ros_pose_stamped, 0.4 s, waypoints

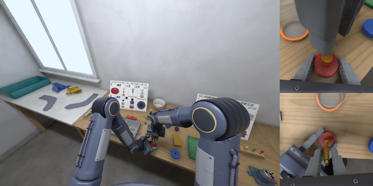R 411 -73 106, 0 0 -100, -12 -99 0, 19. L 411 -73 17, 38 -66 -65, -87 -49 0, 48. Base. Camera 61 6 748, 81 6 -58, 7 -100 0
right_pose: {position: {x: 0.4109, y: -0.0727, z: 0.1058}, orientation: {x: 0.998, y: -0.060, z: -0.001, w: 0.002}}
right_gripper: {position: 0.0194}
left_pose: {position: {x: 0.4108, y: -0.0731, z: 0.0170}, orientation: {x: 0.784, y: -0.457, z: 0.364, w: 0.212}}
left_gripper: {position: 0.0480}
base: {forward: 0.0000, left: 0.0000, turn_left: 0.000}

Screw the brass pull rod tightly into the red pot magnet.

right_pose: {position: {x: 0.4110, y: -0.0728, z: 0.1057}, orientation: {x: 0.915, y: 0.404, z: 0.000, w: 0.002}}
left_pose: {position: {x: 0.4111, y: -0.0734, z: 0.0165}, orientation: {x: 0.783, y: -0.457, z: 0.364, w: 0.212}}
left_gripper: {position: 0.0380}
base: {forward: 0.0000, left: -0.0001, turn_left: 0.000}
